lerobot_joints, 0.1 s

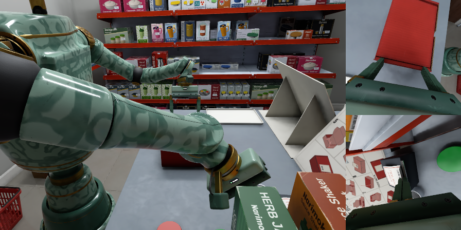R joints 104 55 -125 95 -148 48 -24, 612 -371 947, 65 -10 -75, -74 12 -66, 0. L joints 49 32 -41 94 111 -108 -17, 486 126 933, -4 -51 -86, -100 7 0, 100. Torso joints 349. Base. Camera 428 -683 1301, 1 91 -41, 100 -2 -3
{"right_j1.pos": 104.2, "right_j2.pos": 54.9, "right_j3.pos": -124.8, "right_j4.pos": 94.9, "right_j5.pos": -147.5, "right_j6.pos": 47.7, "right_j7.pos": -23.9, "right_grip.pos": 0, "left_j1.pos": 49.3, "left_j2.pos": 32.0, "left_j3.pos": -41.4, "left_j4.pos": 94.5, "left_j5.pos": 110.5, "left_j6.pos": -107.8, "left_j7.pos": -16.7, "left_grip.pos": 91, "t1.pos": 348.6, "forward.pos": 0.0, "left.pos": 0.0, "turn_left.pos": 0.0}

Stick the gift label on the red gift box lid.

{"right_j1.pos": 105.0, "right_j2.pos": 54.8, "right_j3.pos": -125.2, "right_j4.pos": 94.9, "right_j5.pos": -145.0, "right_j6.pos": 48.0, "right_j7.pos": -25.7, "right_grip.pos": 0, "left_j1.pos": 48.6, "left_j2.pos": 31.6, "left_j3.pos": -41.5, "left_j4.pos": 94.5, "left_j5.pos": 109.0, "left_j6.pos": -107.3, "left_j7.pos": -17.0, "left_grip.pos": 91, "t1.pos": 347.7, "forward.pos": -0.3, "left.pos": -0.1, "turn_left.pos": 0.0}
